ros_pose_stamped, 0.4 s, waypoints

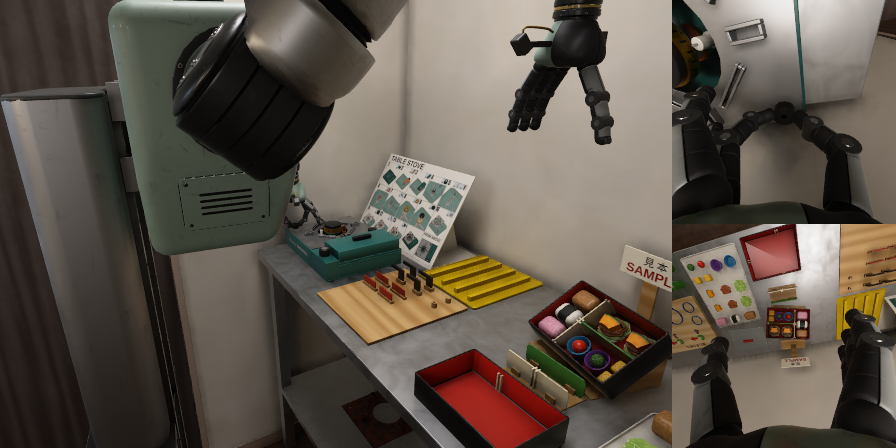R 550 -102 1334, 0 0 -100, 0 100 0, 126, tips 0 -75 145, 23 74 147, 0 74 147, -23 74 147. L 328 715 940, 9 15 -98, -99 14 -7, 19, tips 0 19 144, 23 -80 144, 0 -17 146, -23 -81 144. Base. Camera 8 -621 1432, 31 89 -34, 94 -34 -3
right_pose: {position: {x: 0.5498, y: -0.1018, z: 1.3339}, orientation: {x: 0.000, y: -1.000, z: 0.001, w: 0.001}}
right_gripper: {position: 0.1261}
right_thumb: {thumb_x: 0.0000, thumb_y: -0.0753, thumb_z: 0.1451}
right_index: {index_x: 0.0230, index_y: 0.0737, index_z: 0.1467}
right_middle: {middle_x: 0.0000, middle_y: 0.0737, middle_z: 0.1467}
right_ring: {ring_x: -0.0230, ring_y: 0.0737, ring_z: 0.1467}
left_pose: {position: {x: 0.3283, y: 0.7150, z: 0.9402}, orientation: {x: -0.656, y: 0.750, z: 0.026, w: 0.083}}
left_gripper: {position: 0.0188}
left_thumb: {thumb_x: 0.0000, thumb_y: 0.0191, thumb_z: 0.1440}
left_index: {index_x: 0.0230, index_y: -0.0799, index_z: 0.1436}
left_middle: {middle_x: 0.0000, middle_y: -0.0174, middle_z: 0.1457}
left_ring: {ring_x: -0.0230, ring_y: -0.0812, ring_z: 0.1436}
base: {forward: 0.0000, left: 0.0000, turn_left: 0.000}

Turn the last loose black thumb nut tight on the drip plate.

right_pose: {position: {x: 0.5497, y: -0.1017, z: 1.3339}, orientation: {x: 0.000, y: -1.000, z: 0.002, w: 0.001}}
right_index: {index_x: 0.0230, index_y: 0.0736, index_z: 0.1468}
right_middle: {middle_x: 0.0000, middle_y: 0.0736, middle_z: 0.1468}
right_ring: {ring_x: -0.0230, ring_y: 0.0736, ring_z: 0.1468}
left_pose: {position: {x: 0.3289, y: 0.7152, z: 0.9408}, orientation: {x: -0.571, y: 0.817, z: 0.017, w: 0.083}}
left_gripper: {position: 0.0041}
left_thumb: {thumb_x: 0.0000, thumb_y: -0.0157, thumb_z: 0.1238}
left_index: {index_x: 0.0230, index_y: -0.0778, index_z: 0.1444}
left_middle: {middle_x: 0.0000, middle_y: 0.0305, middle_z: 0.1100}
left_ring: {ring_x: -0.0230, ring_y: -0.0772, ring_z: 0.1449}
base: {forward: 0.0000, left: 0.0001, turn_left: 0.000}
